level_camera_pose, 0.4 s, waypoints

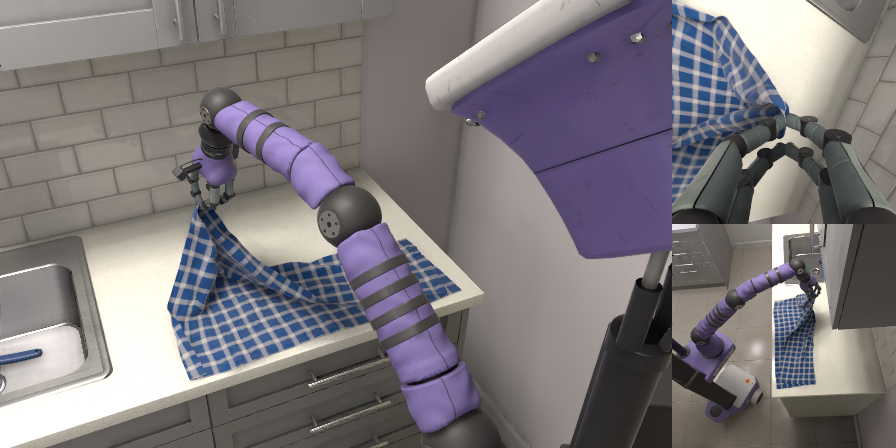R -258 728 1148, -23 93 28, -66 -36 66, 0, tips 18 -4 148, 18 8 148, -18 6 147, -18 -4 148. Camera 1860, 0 57 82, 100 0 0
R436682537477593528434464566000t500500500i500500500m500500500r500500500

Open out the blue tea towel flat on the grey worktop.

R434682538476592529435462565000t500517491i500475487m500478488r500522488
